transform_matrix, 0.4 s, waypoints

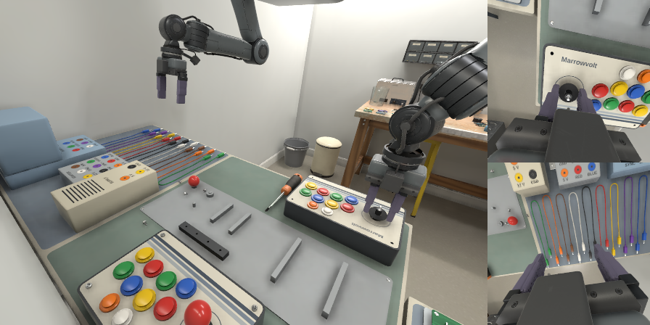R 275 -290 223, 17 0 -99, 0 -100 0, 94. L 237 395 73, 0 0 -100, 0 -100 0, 37. Base. Camera 750 375 400, -71 -51 -48, -60 80 4
right matrix: 0.986 0.002 0.169 0.275 0.002 -1.000 0.001 -0.290 0.169 0.000 -0.986 0.223; gripper: 0.094
left matrix: 1.000 -0.001 -0.001 0.237 -0.001 -1.000 0.003 0.395 -0.001 -0.003 -1.000 0.073; gripper: 0.037
base: 0.000 0.000 0.000

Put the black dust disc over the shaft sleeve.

right matrix: 0.986 0.002 0.168 0.275 0.002 -1.000 0.001 -0.290 0.168 0.000 -0.986 0.223
left matrix: 1.000 -0.002 0.000 0.237 -0.002 -1.000 0.003 0.394 0.000 -0.003 -1.000 0.061; gripper: 0.032
